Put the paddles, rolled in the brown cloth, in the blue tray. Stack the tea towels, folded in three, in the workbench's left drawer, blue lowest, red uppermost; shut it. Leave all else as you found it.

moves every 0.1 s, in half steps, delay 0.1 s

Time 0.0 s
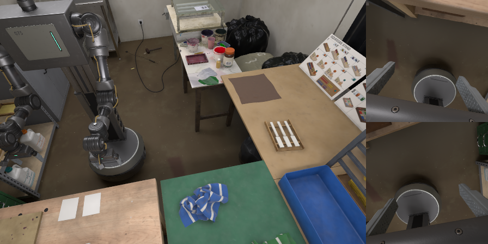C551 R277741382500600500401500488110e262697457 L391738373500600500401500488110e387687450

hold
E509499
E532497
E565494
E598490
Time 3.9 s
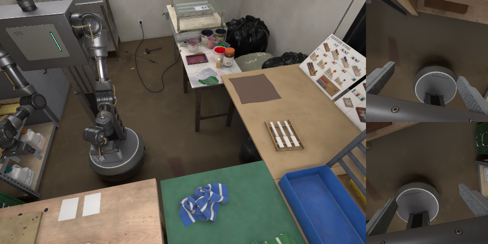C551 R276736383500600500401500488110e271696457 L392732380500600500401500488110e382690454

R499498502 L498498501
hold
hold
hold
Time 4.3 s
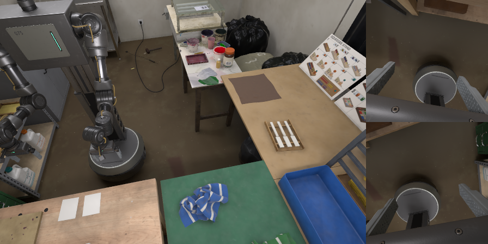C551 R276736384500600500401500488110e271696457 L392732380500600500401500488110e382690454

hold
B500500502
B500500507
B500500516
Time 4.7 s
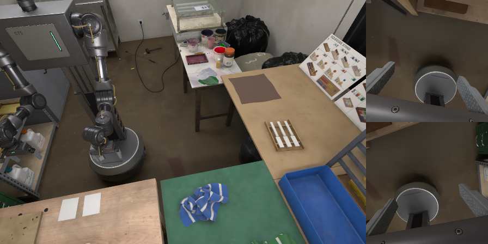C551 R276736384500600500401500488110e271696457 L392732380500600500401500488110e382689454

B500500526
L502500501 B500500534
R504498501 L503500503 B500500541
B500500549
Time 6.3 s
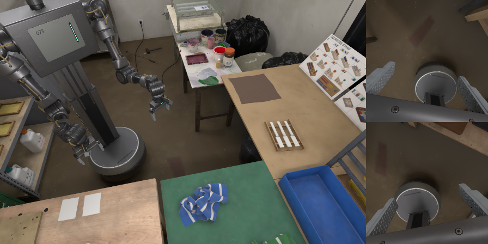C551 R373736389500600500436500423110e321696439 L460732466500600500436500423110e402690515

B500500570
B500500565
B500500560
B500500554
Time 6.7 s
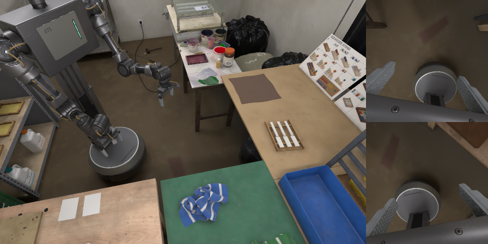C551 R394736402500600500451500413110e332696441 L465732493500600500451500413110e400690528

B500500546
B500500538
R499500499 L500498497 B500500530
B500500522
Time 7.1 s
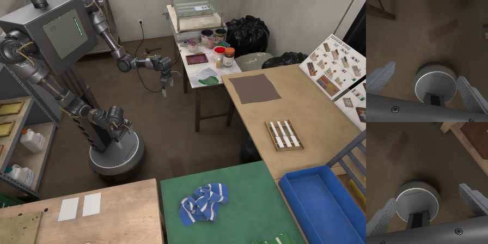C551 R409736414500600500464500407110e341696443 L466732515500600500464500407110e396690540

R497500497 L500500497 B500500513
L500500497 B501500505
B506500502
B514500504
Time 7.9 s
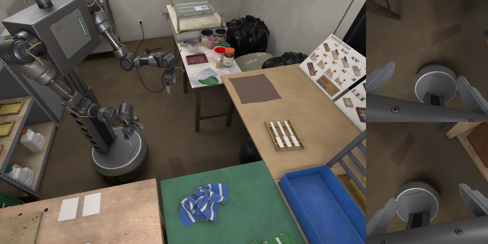C551 R426736417500600500471500404110e359696441 L476731521500600500471500404110e407690542

B553501519
B557501520
B562501522
L501502502 B566501524
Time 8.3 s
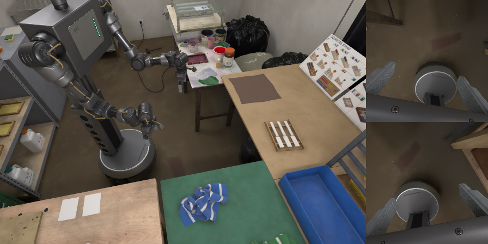C551 R454736417500600500477500403110e387696437 L497731524500600500477500403110e428690540

B569502525
R501500502 B571502526
B571502525
B568502524
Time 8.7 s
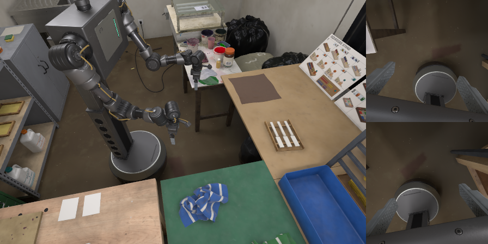C551 R485736419500600500484500401110e413696435 L521731529500600500483500401110e448690540

B567502523
B563501521
B559501521
B555501521
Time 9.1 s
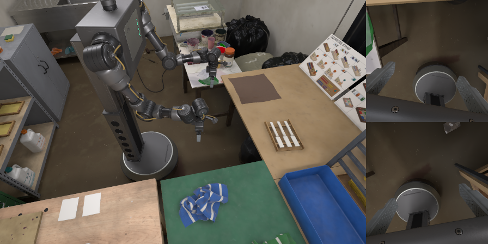C551 R523736424500600500491500400110e453696434 L551732536500600500491500400110e479690542

B548501518
B541501514
B534501512
R495498498 L495496498 B526500509
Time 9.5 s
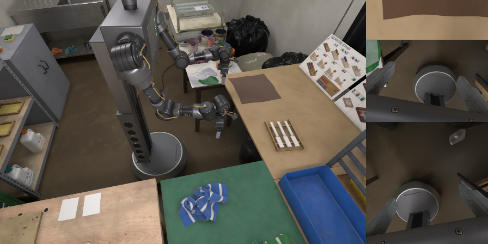C551 R547736429500600500497500400110e475696435 L568732543499600500497500400110e495690544

B518500505
B509500503
B506500504
B513500509
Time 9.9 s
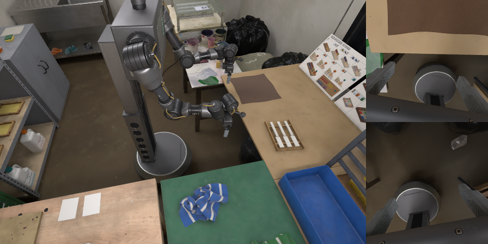C551 R554736430500600500498500400110e480696435 L574732544500600500498500400110e499690545

B526501516
B539501522
R514506503 B549501525
R510504502 L510506502 B557502530
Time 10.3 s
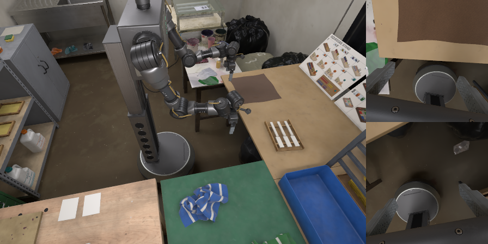C551 R566735436501600500503500400110e493696437 L580731550500600500503500400110e507690548

B561502534
B562502534
B559502533
B555502532
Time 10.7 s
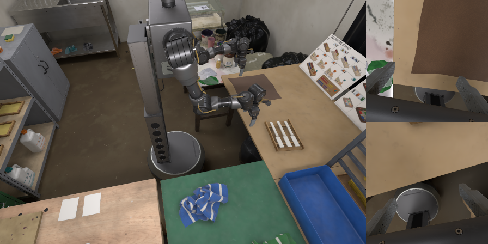C551 R597736450500600500512500401110e523696444 L601732565500600500512500401110e527690555

B547501525
B538501519
B526501514
R493496497 L493496497 B512500507
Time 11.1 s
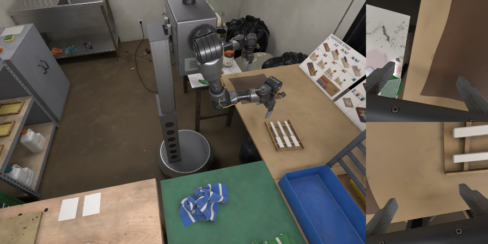C551 R622736464499600500521500402110e548696452 L615732579499600500521500402110e542690563

hold
hold
hold
L502500500
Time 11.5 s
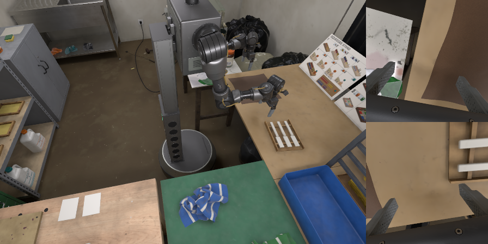C551 R624736465500600500521500402110e551696453 L617731581500600500521500402110e544690564

hold
hold
hold
hold
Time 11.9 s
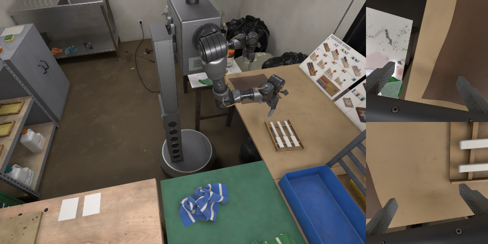C551 R624736466500600500522500402110e551696453 L617732581500600500522500402110e544690564

hold
hold
E488502
E464506
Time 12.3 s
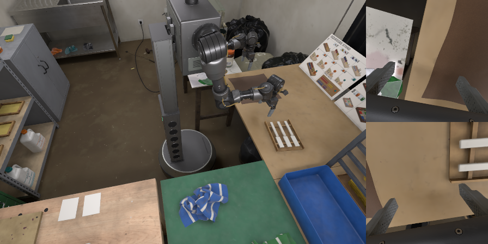C551 R624736466500600500522500402110e551696453 L616731581500600500522500402110e544690564

E432512
E400517
E374522
E359524
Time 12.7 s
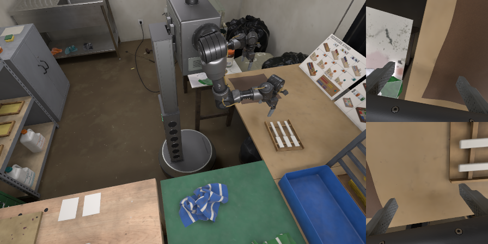C551 R624736466500600500522500402110e551696453 L616731581500600500522500402110e544690564

E355525
E365524
E386520
E416515
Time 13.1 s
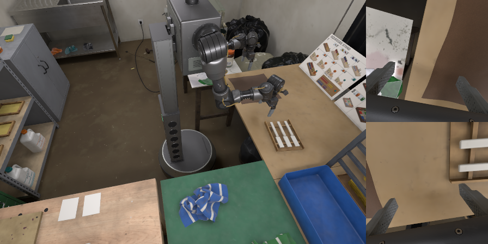C551 R624736466500600500522500402110e551696453 L617732581500600500522500402110e544690564

E451509
hold
hold
hold
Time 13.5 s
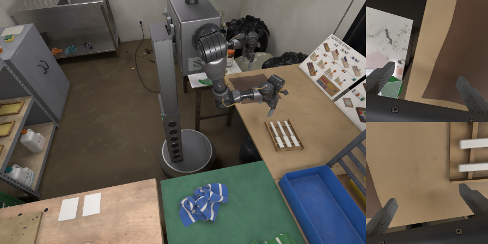C551 R624736466500600500522500402110e551696453 L617732581500600500522500402110e544690564

hold
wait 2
B502500501
B511500507
B525500518
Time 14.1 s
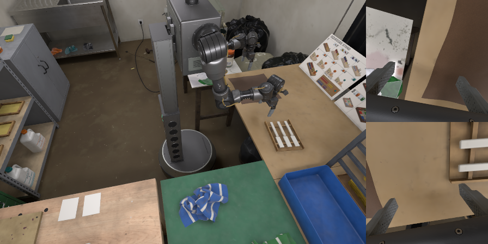C551 R624736466500600500522500402110e552696453 L617731581500600500522500402110e544690564

B539501528
R511506507 L509508506 B549501534
B552502535
B547501532
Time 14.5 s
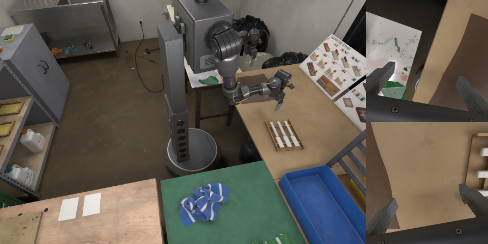C551 R641736480500600500529500404110e569696462 L624731594500600500529500404110e554690572

B536501525
B520500514
R490494492 L492492493
hold
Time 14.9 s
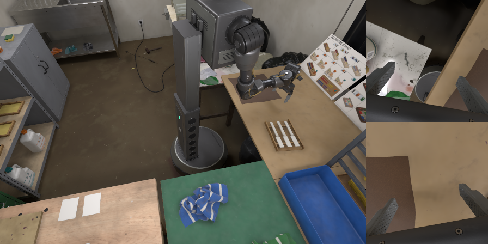C551 R658736496499600500536500407110e587696471 L633732609499600500536500407110e563690580

L497496497
hold
hold
hold
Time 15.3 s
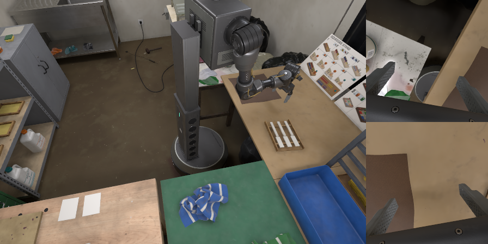C551 R657736495500600500536500407110e587696471 L632731607500600500536500407110e563690580

hold
hold
hold
hold
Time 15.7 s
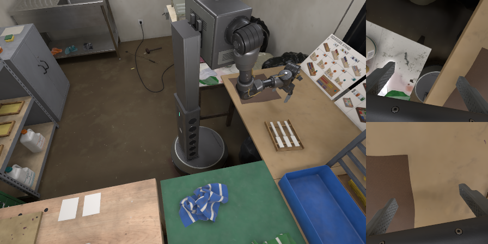C551 R657736495500600500536500407110e587696471 L632731608500600500536500407110e563690580

R500502494499496497489
hold
R498500495
hold
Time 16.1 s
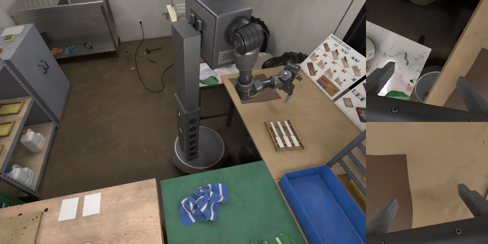C551 R657736494501600499538499407099e586697470 L632732608500600500536500407110e563690580

hold
hold
hold
hold
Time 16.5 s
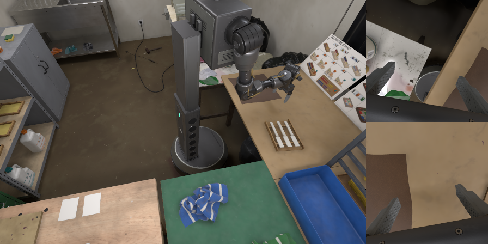C551 R657736494501600500538499407099e586697470 L632732608500600500536500407110e563690580

hold
R502508479501494487490
R503516458502486473481
R503518449504484467500
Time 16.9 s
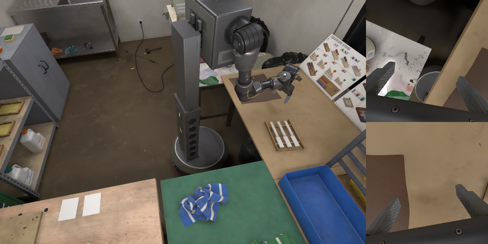C551 R657737491508600500541497409099e585697468 L632732608500600500536500407110e563690580

R500514451503482471480
R493510448498478482500
R485506449494474493494
R484504449489472500500
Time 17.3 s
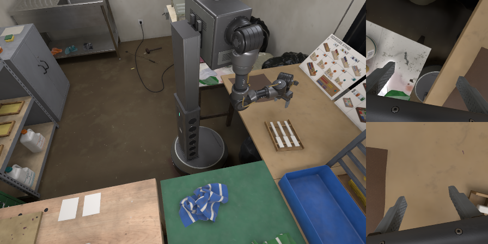C551 R656740479524597503553489416070e575701454 L632731607500600500536500407110e563690580

R483502450489472500496
R482502446489472500500
R483502444489472502495
R484502447490474503500
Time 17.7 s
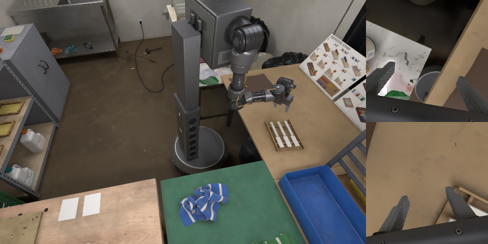C551 R652741467524597500572483433060e568701456 L632731608500600500536500407110e563690580

R482502446491474501494
R482502446489472500500
R482502446489472502497
R481502445489472506500
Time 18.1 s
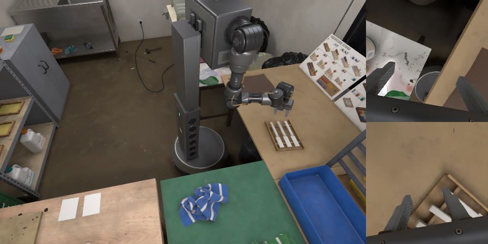C551 R649741455523597498584479451051e565701459 L632732608500600500536500407110e563690580

R480502447489472511496
R477504448490472513500
R477504448490472513496
R474504445490470515500e511500504
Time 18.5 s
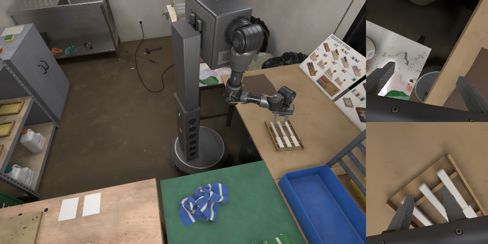C551 R644742445516599496593483469043e567700465 L632732608500600500536500407110e563690580

R474502445490470515496e512500496
R474502445490472515500e512500492
R478502446490472513496e512502485
R477502444490470513500
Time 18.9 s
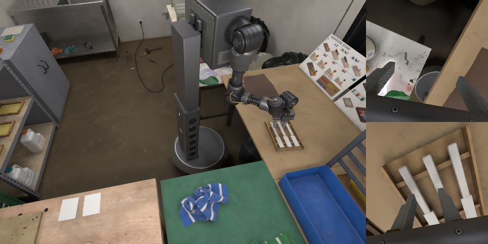C551 R639743433507599491599493491035e570700465 L632731608500600500536500407110e563690580

R477502448492474514500
R486502469494484509500
hold
hold
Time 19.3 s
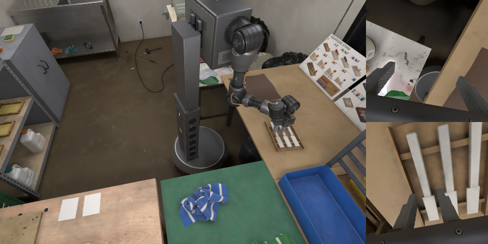C551 R635743424501599487600500507035e572700462 L632731608500600500536500407110e563690580

hold
hold
hold
R500502500
hold
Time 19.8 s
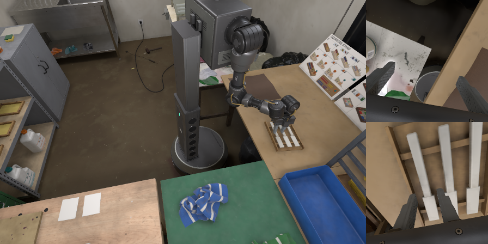C551 R635743424501599487600500507035e571701461 L632731608500600500536500407110e563690580

hold
hold
R502508501
R502518501
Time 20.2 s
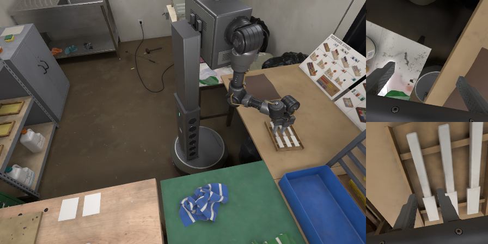C551 R636744425501599487600500507035e571701461 L632732608500600500536500407110e563690580

R500522500
R498522499
R498520499
R500520500
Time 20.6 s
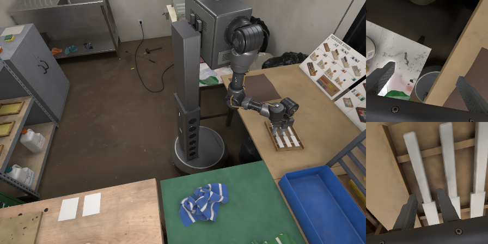C551 R635749425501599487600500507035e568701456 L632731608500600500536500407110e563690580

R500512500
hold
hold
R500500500500500500465
hold
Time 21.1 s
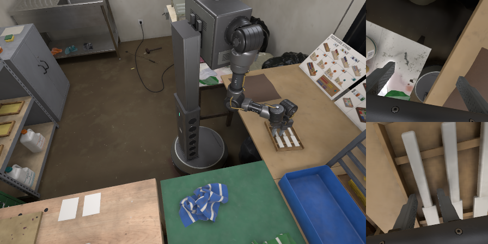C551 R635750424501599487600500507035e568701454 L632731608500600500536500407110e563690580

hold
hold
hold
hold
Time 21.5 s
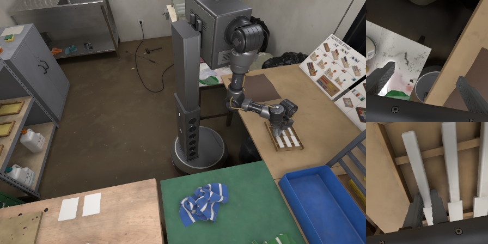C551 R635751424501599487600500507015e568701454 L632731608500600500536500407110e563690580

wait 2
R499486502
R499474504
R499468504500502500500
R498470510
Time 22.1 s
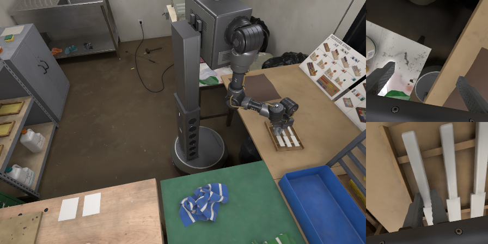C551 R635747425501599487600500507015e569701457 L632731608500600500536500407110e563690580

R501478546498500499500
R504486583500498500500
R505490603500496500500e478498517
R504492605e476500501
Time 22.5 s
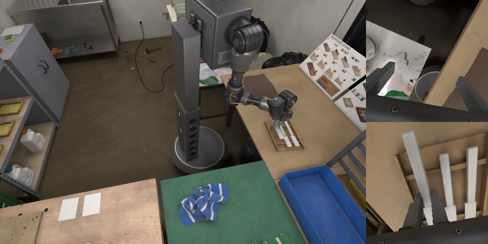C551 R636742437501599487600500507015e568700463 L632731608500600500536500407110e563690580

R504498600e483500493
R506502595502496501500e496500500
R507502591e507500505
R509502592e510500495
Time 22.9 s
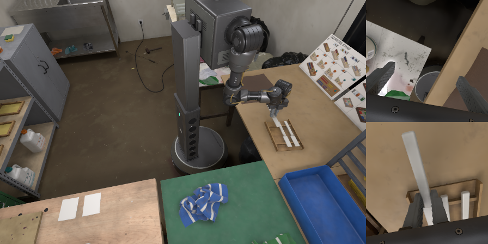C551 R637742459501599486600500510015e565700463 L632731608500600500536500407110e563690580

R509504592502498501500
R508504589503496499500
R508502589
R507502591500496500500
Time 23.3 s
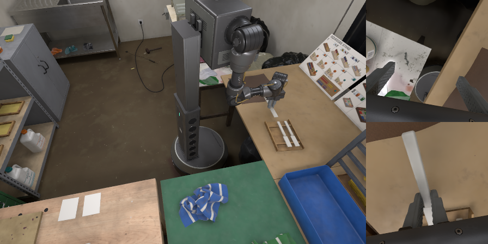C551 R639743481502599487599499512015e570700464 L632731608500600500536500407110e563689580

R507502591
R507502591502498501500
R509502592502498501500e541494512
R508500589502496501500e546494503
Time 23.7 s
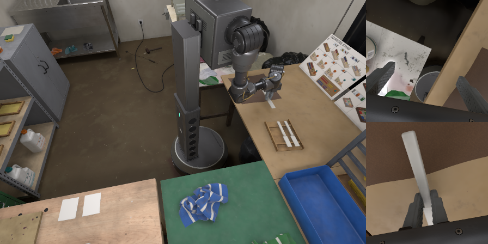C551 R641743501502599486599500514015e579699467 L632732608500600500536500407110e563690580

R508502589e547488512
R507502591503496499500e547484523
R507502593
R507502586
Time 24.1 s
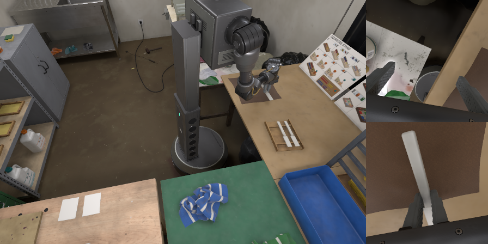C551 R642744518503599487599500516015e587697470 L632731608500600500536500407110e563689580

R505506569502498501500
R503510548
R502514539
R501514537
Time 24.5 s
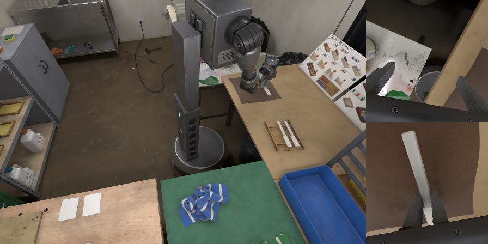C551 R643746533502599487599500517015e596691479 L632732608500600500536500407110e563689580

R501514535
R501512535
R499508523
hold
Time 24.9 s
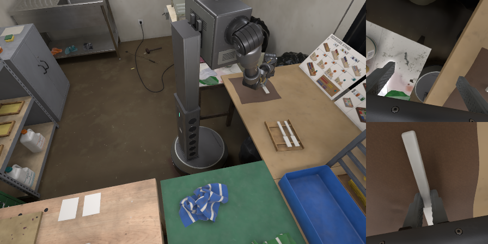C551 R643749539502599487599500517015e599689483 L632732608500600500536500407110e563689580

hold
R501500498
hold
hold
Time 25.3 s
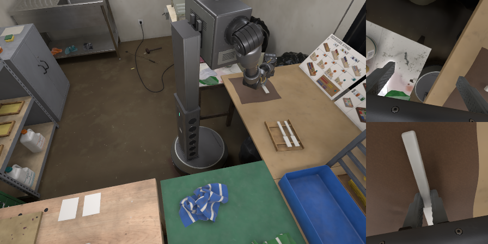C551 R643749539502599488599500517015e599689483 L632731608500600500536500407110e563689580

R500506500
R500512500
R499514497
R500512500
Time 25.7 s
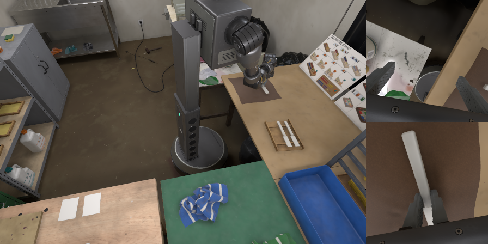C551 R643751539502599487599500517015e599688483 L632732608500600500536500407110e563689580

R500514500
R500512500498500499519
R500508500
R500502500
